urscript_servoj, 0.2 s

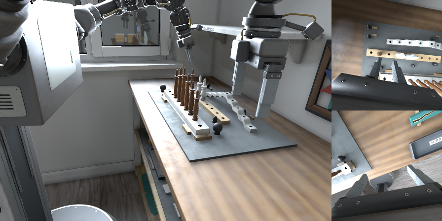R joints 130 21 -129 85 -71 39 148, 577 -247 1035, 0 0 -100, 0 -100 0, 110. L joints 124 52 -121 93 -70 7 134, 599 446 980, 34 2 -94, 7 -100 1, 30. Torso joints 638. Base. Camera 372 -642 1187, 9 91 -41, 100 -8 3
servoj([2.2706, 0.3614, -2.2446, 1.4879, -1.2467, 0.6755, 2.5844]) # right
rq_move(0) # right
servoj([2.1656, 0.9081, -2.1153, 1.6257, -1.2273, 0.1198, 2.3410]) # left
rq_move(186) # left
set_torso([0.638])
set_base([0.000, 0.000, 0.0000])

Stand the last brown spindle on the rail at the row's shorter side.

servoj([2.2701, 0.3614, -2.2454, 1.4865, -1.2467, 0.6760, 2.5829]) # right
servoj([2.1099, 0.9199, -2.1335, 1.5781, -1.1994, 0.0695, 2.3751]) # left
set_base([0.000, 0.000, 0.0002])
